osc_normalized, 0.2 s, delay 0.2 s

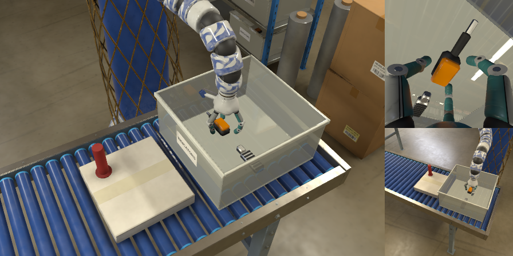R 679 -40 832, 0 0 -100, 0 100 0, 78, tips 0 -47 146, 40 23 147, -41 23 146. Camera 1404 -637 1818, -57 37 -73, 53 85 1

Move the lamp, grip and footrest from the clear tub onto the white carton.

[0.000, 0.000, 0.000, 0.000, 0.000, 0.000, 0.25, 0.000, 0.046, 0.001, -0.032, -0.019, 0.000, 0.040, -0.022, 0.000]
